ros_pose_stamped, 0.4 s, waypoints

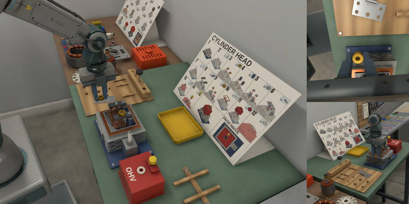R 429 12 909, 1 -1 -100, 99 -14 1, 22. Base. Camera 188 -606 1454, 46 59 -66, 81 -58 5
pose: {position: {x: 0.4292, y: 0.0118, z: 0.9086}, orientation: {x: 0.755, y: 0.656, z: 0.000, w: 0.004}}
gripper: {position: 0.0216}
base: {forward: 0.0000, left: 0.0000, turn_left: 0.000}

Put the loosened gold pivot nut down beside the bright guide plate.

pose: {position: {x: 0.4165, y: 0.0606, z: 0.8592}, orientation: {x: 0.835, y: 0.550, z: 0.002, w: 0.004}}
gripper: {position: 0.0086}
base: {forward: -0.0001, left: 0.0000, turn_left: 0.000}
